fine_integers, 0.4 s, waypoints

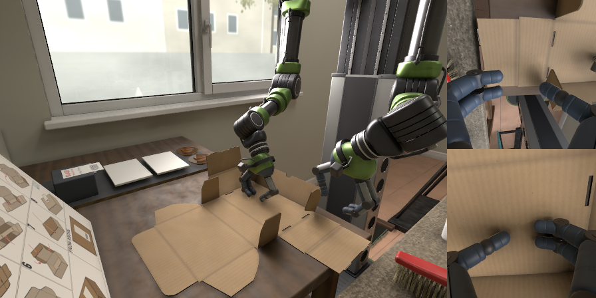R 462 -3 2, 14 2 -99, 6 -100 -1, 30, tips 0 -23 127, 12 23 130, -12 24 128. L 443 238 100, 4 -17 -98, -1 -98 17, 46, tips 0 32 130, 12 -31 130, -12 -31 130. Base. Camera 926 486 410, -54 -77 -34, -82 58 -2
46233,-326,222,-31207,-857,-2137,2960,0,-2302,12740,1152,2338,13014,-1151,2397,12833,44292,23833,10027,29663,-112,647,4583,0,3180,12964,1152,-3097,13037,-1151,-3128,13028,0,0,0

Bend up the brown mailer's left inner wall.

46077,-449,-495,-31273,-866,-2112,3214,0,-2457,12909,1151,2316,13023,-1151,2418,13030,46114,28952,2559,29568,739,-59,4552,0,3248,12952,1152,-3075,13037,-1151,-3078,13056,-2,5,0
